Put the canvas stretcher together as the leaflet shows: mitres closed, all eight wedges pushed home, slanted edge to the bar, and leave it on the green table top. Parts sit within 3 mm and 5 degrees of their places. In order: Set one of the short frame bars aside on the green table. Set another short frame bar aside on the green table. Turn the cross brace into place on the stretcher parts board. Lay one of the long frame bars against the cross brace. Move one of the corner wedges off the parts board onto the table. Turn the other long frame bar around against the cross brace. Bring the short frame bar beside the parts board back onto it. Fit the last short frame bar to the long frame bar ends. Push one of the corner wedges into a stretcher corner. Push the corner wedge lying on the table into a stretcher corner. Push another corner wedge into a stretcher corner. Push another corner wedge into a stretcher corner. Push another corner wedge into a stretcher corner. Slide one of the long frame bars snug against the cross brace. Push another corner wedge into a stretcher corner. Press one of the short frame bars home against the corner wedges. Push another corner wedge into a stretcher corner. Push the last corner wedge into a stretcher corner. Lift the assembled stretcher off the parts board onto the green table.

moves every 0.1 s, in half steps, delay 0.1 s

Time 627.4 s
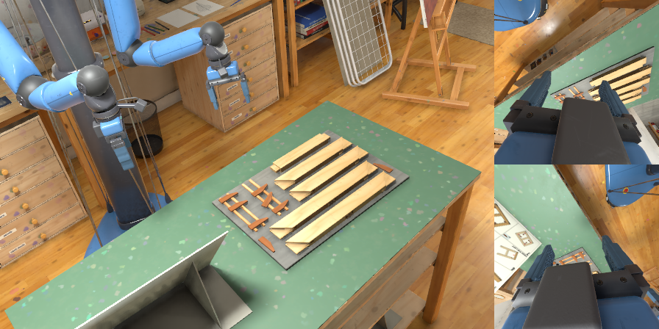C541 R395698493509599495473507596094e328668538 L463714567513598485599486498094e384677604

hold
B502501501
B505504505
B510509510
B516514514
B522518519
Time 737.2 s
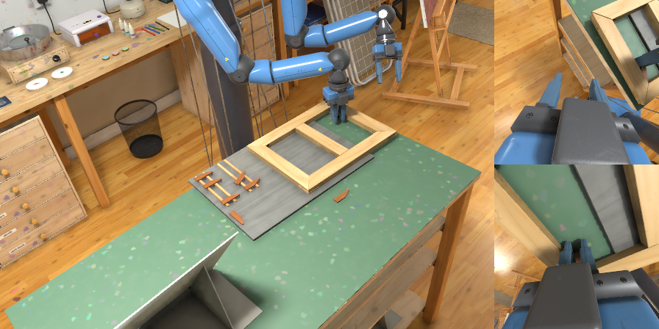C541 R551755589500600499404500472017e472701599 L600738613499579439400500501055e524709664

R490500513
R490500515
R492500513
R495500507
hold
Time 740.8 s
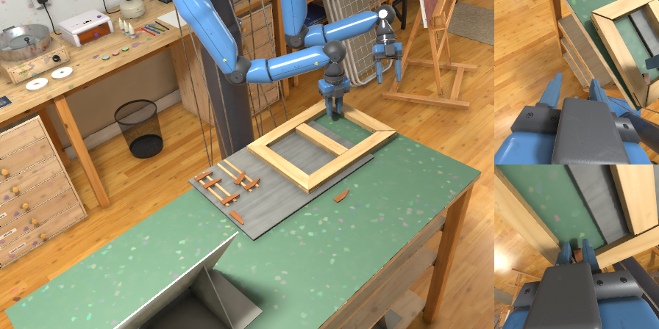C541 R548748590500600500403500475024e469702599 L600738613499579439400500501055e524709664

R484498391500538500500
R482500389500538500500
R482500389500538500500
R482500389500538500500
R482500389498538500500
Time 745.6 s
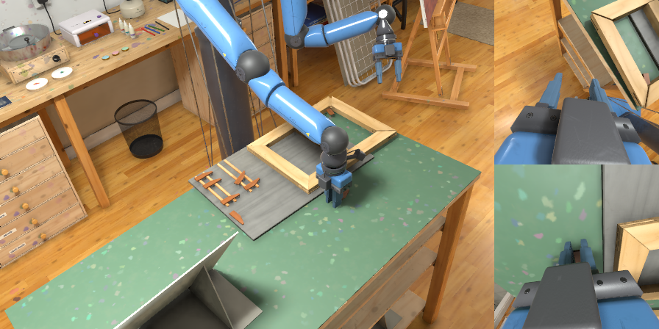C541 R533759492500600500439500579017e484672548 L600738613499579439400500501055e524709664

R501436506
R511444536500506500500
R527472572500512502500
R537490598500516502500
R542496606500518502500
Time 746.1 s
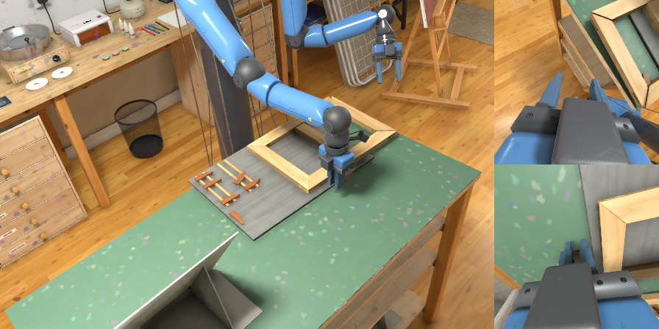C541 R537748503500600499444501583017e480682557 L600738613499579439400500501055e524709664

R542500610500518502500
R542502610500518502500
R542500608500518500500
R542500608500518500500
R542500608500518500500
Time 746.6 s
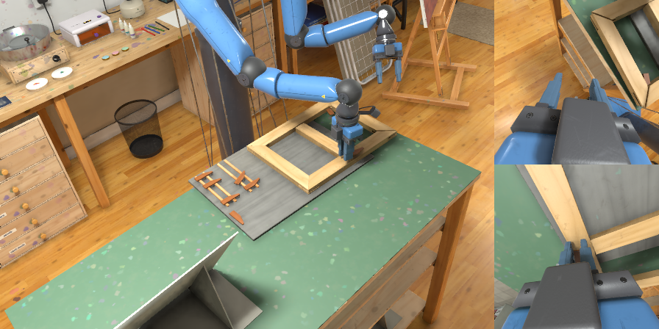C541 R549748533498600498460501592017e481690574 L600738613499579439400500501055e524709664

R540500606500518502500
R537506588500516502500
R530516562500510500500
R522526535500506498500
R515530512
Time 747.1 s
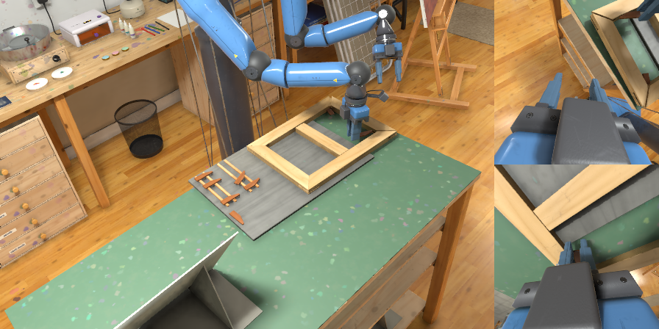C541 R559751557497600498473502596017e485691584 L600738613499579439400500501055e524709664

R508522503
R502508500
hold
hold
hold
R504500503500500500509
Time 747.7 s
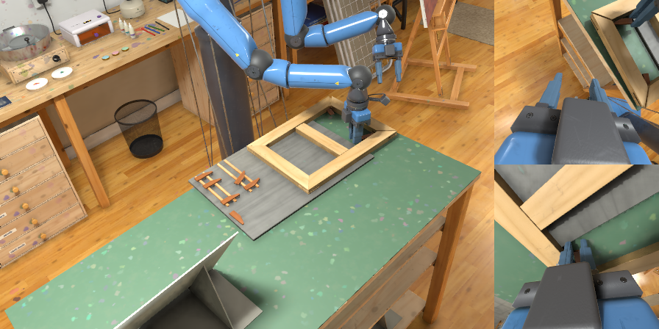C541 R561755557498600498473502596017e487690585 L600738613499579439400500501055e524709664

R509502505
R509502505
R505500505
R503498504
R502498502
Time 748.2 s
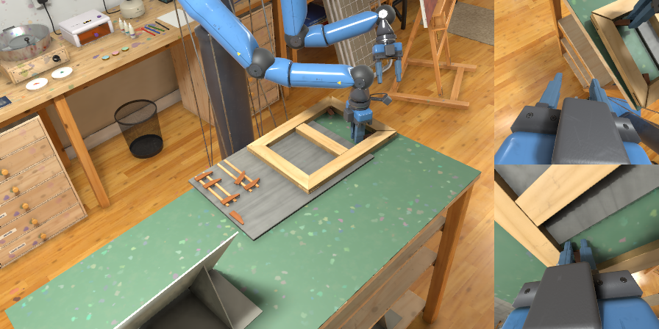C541 R562755559498600498473502596017e488689585 L600738613499579439400500501055e524709664

R502498502
hold
R502498502
R504498503
R504502503502500498500
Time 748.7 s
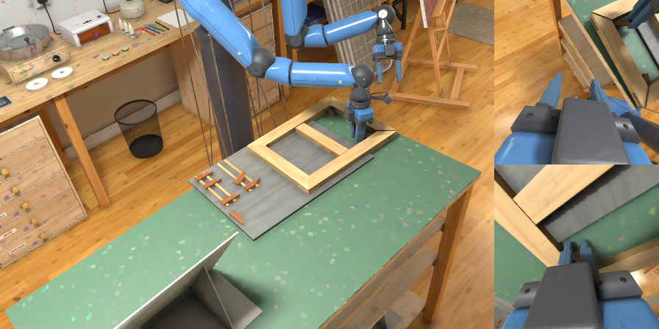C541 R563755559498600498473502596017e489689585 L600738613499579439400500501055e524709664

R504504501504500497500
hold
R500500500
hold
hold
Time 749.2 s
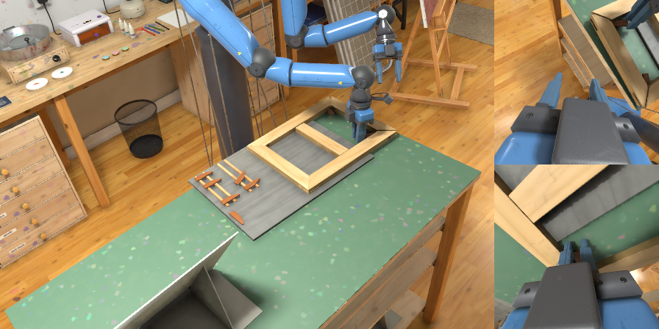C541 R564755559499600500473500596017e489689585 L600738613499579439400500501055e524709664

hold
R506500503500498498509
R511500506
R511500506
R511500506
R511500508
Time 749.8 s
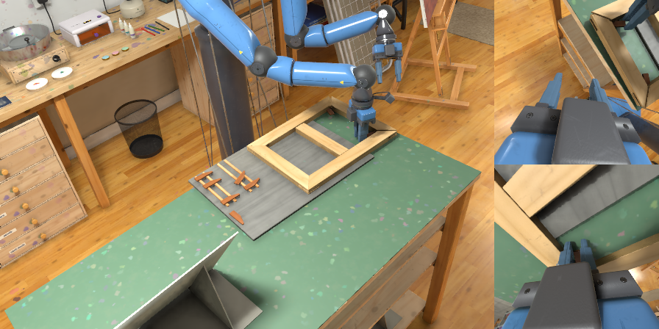C541 R566755560500600500473500596018e490688585 L600738613499579439400500501055e524709664

R513498510
R511498508
R511498506
hold
R502500502
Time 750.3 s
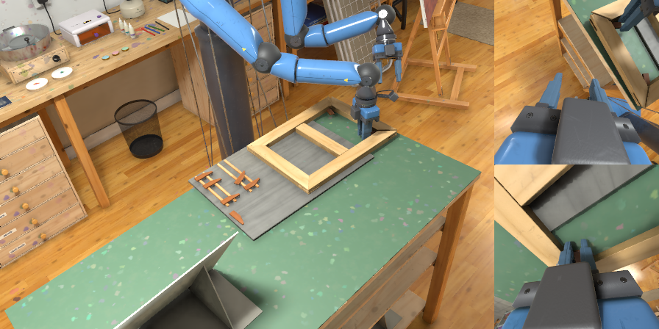C541 R569755562500600500472500596018e493685585 L600738613499579439400500501055e524709664

hold
hold
hold
R502500500500498500500
hold
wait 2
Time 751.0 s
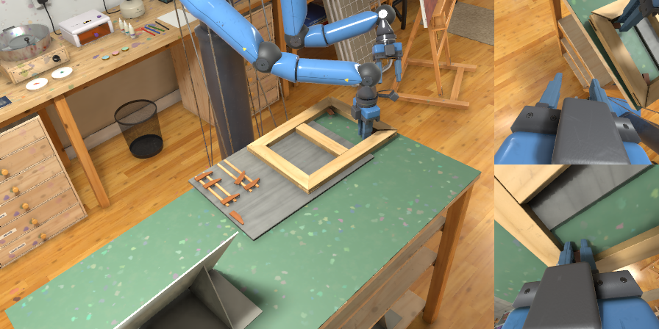C541 R569755563500600500472500596018e494685585 L600738613499579439400500501055e524709664

hold
hold
hold
R502500502500500500510
R502500502500500500503
R500498500
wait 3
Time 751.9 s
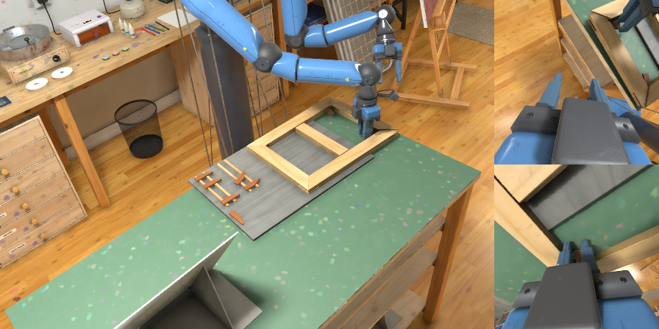C541 R570755563500600500472500596021e494685585 L600738613499579439400500501055e524709664

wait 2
R494492499500500500503
R488482496
R481462491500498500500
R470448484
R441464470500494500500
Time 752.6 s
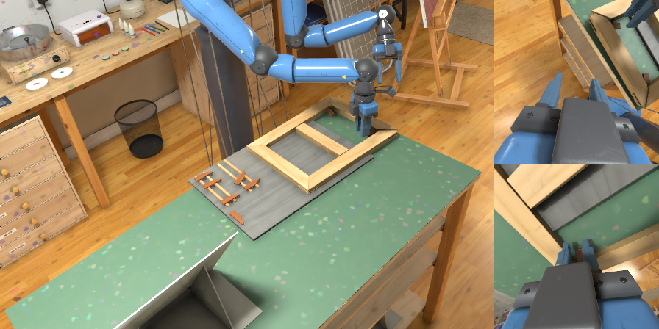C541 R567749561500600500471500596024e491687585 L600738613499579439400500501055e524709664

R415488456500490500500
R400500448502488500500
R398502446502488502500
R398502446500490502500
R400502448500490502500
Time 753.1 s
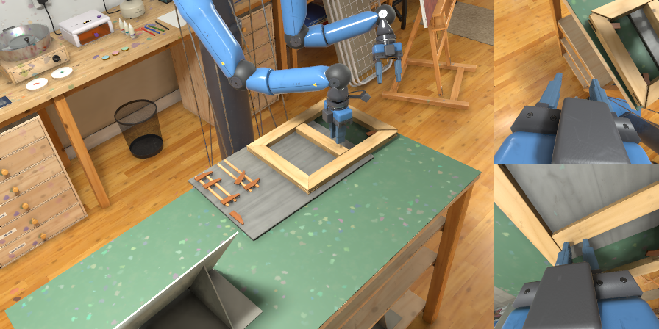C541 R542746548500600500462500593024e473698584 L600738613499579439400500501055e524709664

R400502448500488502500
R400500446500488500500
R400500446500490500500
R400500448500490502500
R400502448500490502500
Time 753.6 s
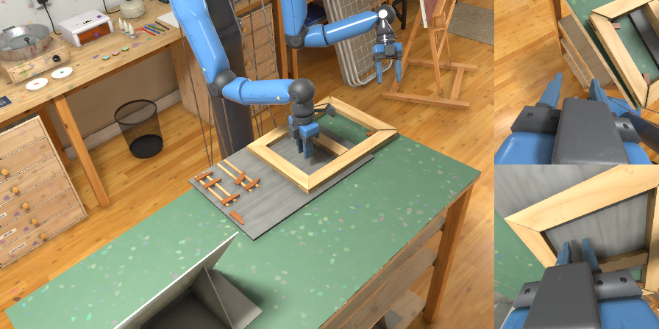C541 R515746534501600501453500588024e457704585 L600738613499579439400500501055e524709664

R400502446498490502500
R400500446498488502500
R400500446500488502500
R400500446500490502500
R400502448500490502500
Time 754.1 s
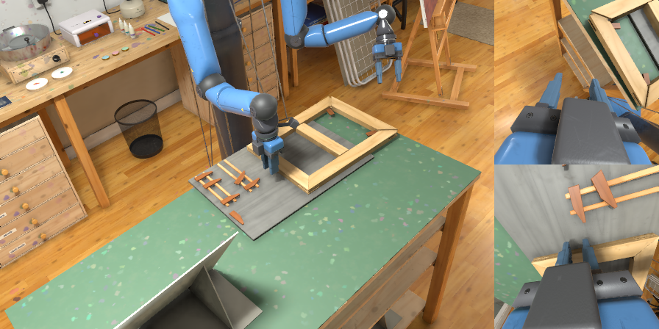C541 R487746519501600501444500583024e447706585 L600738613499579439400500501055e524709664

R404516449500490502500
R415526454500490502500
R449518473
hold
hold
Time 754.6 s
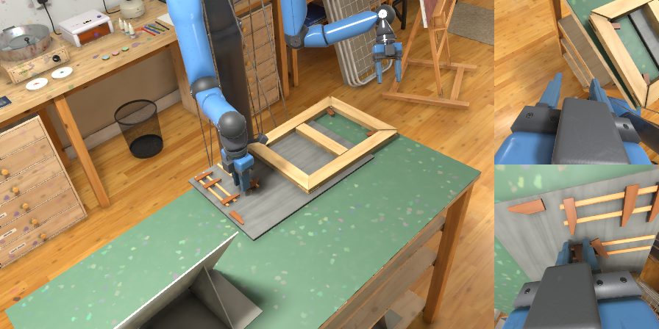C541 R467750509500600501438499578024e442706583 L600738613499579439400500501055e524709664

R502500500498500500500
hold
hold
R500512500500502500500
R500522500
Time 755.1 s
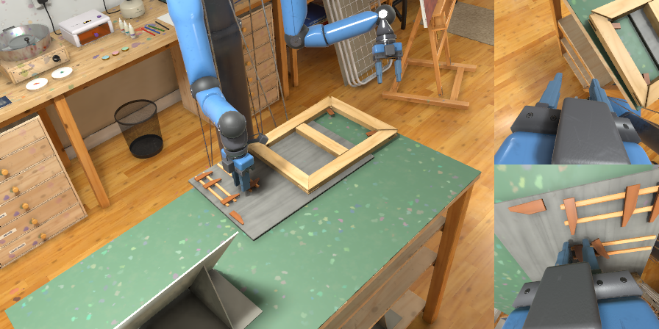C541 R467750509500600500438500579024e442706583 L600738613499579439400500501055e524709664

R500522502500502500500
R502518502
R502510500
R500502498
hold
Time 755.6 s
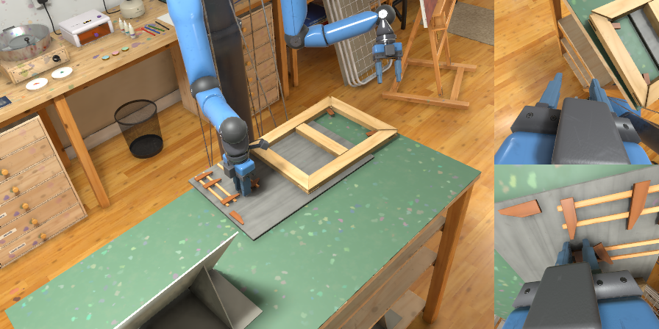C541 R467755509500600500439500579024e441706584 L600738613499579439400500501055e524709664

hold
R500500500500500500497
hold
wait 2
R500498502500500500497
hold
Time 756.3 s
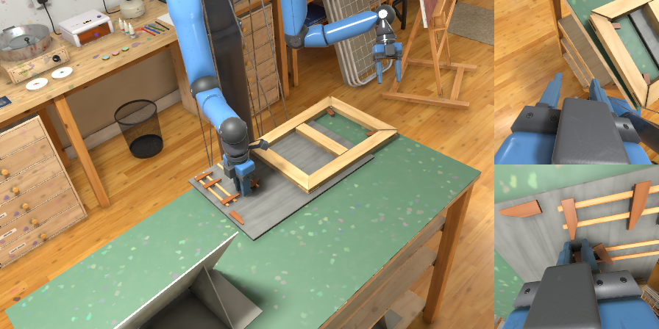C541 R467755509500600500439500579018e441706584 L600738613499579439400500501055e524709664

R500500500500500500497
hold
hold
R500500500500500500496
R500500500500500500508
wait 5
R503472504500488500490
R511450508500468500500
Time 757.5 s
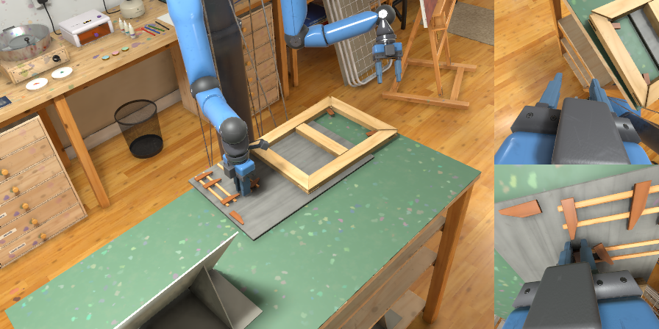C541 R467754509500600500438500579017e441706584 L600738613499579439400500501055e524709664

R522466513500438500500
R532490520502410502500
R537500525502398502500
R539500525502396500500
R537500523502398498500
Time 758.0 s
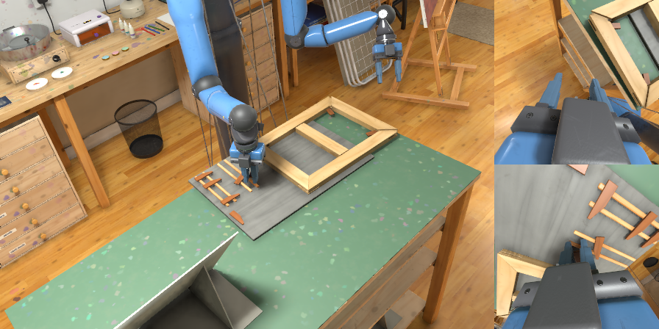C541 R475748514499600500401499516017e443707585 L600738613499579439400500501055e524709664

R535500523502396498500
R537500523502396498500
R537500523502396498500
R537500523502396500500
R537500523500396500500
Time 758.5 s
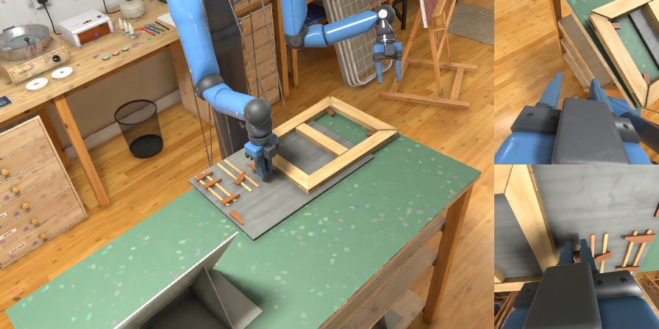C541 R485749520499600502434501425017e445707586 L600738613499579439400500501055e524709664

R537498523500396498500
R537500525502398498500
R537500523502398498500
R537500523502396498500
R537500523502394498500
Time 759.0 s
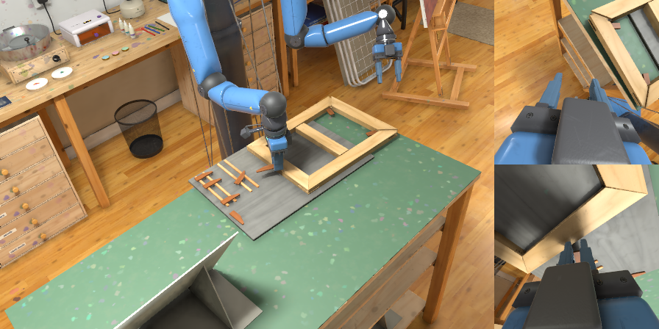C541 R496749527499600501527502404017e448706587 L600738613499579439400500501055e524709664

R537500525502396498500
R537498523503398496500
R537498523504396497500
R537500523502396498500
R535502523502400498500
